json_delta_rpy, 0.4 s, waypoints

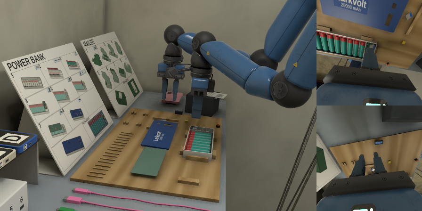R 527 -273 80, 0 0 -100, -100 0 0, 28. L 413 -84 81, 1 0 -100, 5 -100 0, 0. Base. Camera 359 1089 435, 14 -95 -28, -98 -17 7

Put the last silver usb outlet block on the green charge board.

{"right": {"position": {"x": -0.5, "y": 83.0, "z": -17.4}, "rotation": {"roll": 0.1, "pitch": -0.1, "yaw": -0.4}}, "left": {"position": {"x": 26.7, "y": 77.5, "z": 2.9}, "rotation": {"roll": 0.1, "pitch": 0.6, "yaw": 23.3}, "grip": 0.40}, "base": {"forward": 0.1, "left": 0.1, "turn_left": 0.0}}
